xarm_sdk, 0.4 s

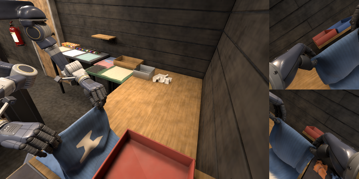R 585 -126 1078, 43 30 -85, 81 29 51, 0, tips 23 45 122, 21 62 127, 4 56 125, -13 51 122, -27 53 109. L 586 87 1078, 48 -21 -85, -85 12 -51, 3, tips 15 -41 122, 21 -59 126, 4 -59 126, -13 -52 121, -27 -53 109. Base. Camera 918 -227 1469, -35 75 -55, 89 45 5
right.set_servo_cartesian([585.2, -126.4, 1078.3, 148.8, -6.8, 113.9])
right.set_gripper_position(0)
right.move_thumb(22.6, 44.5, 122.2)
right.move_index(21.5, 61.6, 126.9)
right.move_middle(4.2, 56.1, 125.0)
right.move_ring(-12.8, 51.0, 121.6)
right.move_little(-27.4, 52.7, 109.4)
left.set_servo_cartesian([585.6, 87.2, 1078.1, -148.8, -6.8, -102.0])
left.set_gripper_position(22)
left.move_thumb(14.9, -41.5, 122.5)
left.move_index(21.0, -59.2, 126.0)
left.move_middle(4.2, -58.8, 126.4)
left.move_ring(-13.0, -51.7, 121.5)
left.move_little(-27.2, -52.8, 109.2)
base.move(0.0, 0.0, 0.0)

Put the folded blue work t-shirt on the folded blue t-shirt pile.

right.set_servo_cartesian([564.7, -127.0, 1055.4, 148.2, -6.9, 114.0])
right.move_thumb(18.7, 64.9, 112.2)
right.move_index(20.1, 41.7, 119.3)
right.move_middle(4.7, 49.3, 121.8)
right.move_ring(-12.8, 51.8, 121.6)
right.move_little(-27.3, 52.7, 109.4)
left.set_servo_cartesian([564.6, 87.3, 1055.6, -148.3, -6.8, -102.1])
left.set_gripper_position(0)
left.move_thumb(18.8, -64.0, 111.8)
left.move_index(20.2, -42.1, 118.9)
left.move_middle(4.6, -48.5, 121.7)
left.move_ring(-12.7, -51.9, 121.7)
left.move_little(-27.1, -52.7, 109.3)
